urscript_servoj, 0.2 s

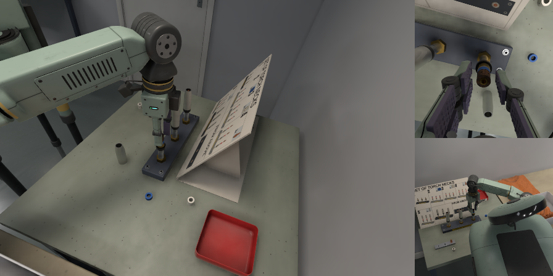R joints 44 106 -72 109 -68 101 -136, 648 104 133, 0 0 -100, 42 -91 -1, 32. Torso joints 617. Base. Camera 899 -192 526, -26 65 -71, 86 49 14
servoj([0.7714, 1.8585, -1.2565, 1.8991, -1.1861, 1.7580, -2.3688])
rq_move(188)
set_torso([0.617])
set_base([0.000, 0.000, 0.0000])

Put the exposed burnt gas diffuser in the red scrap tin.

rq_move(230)
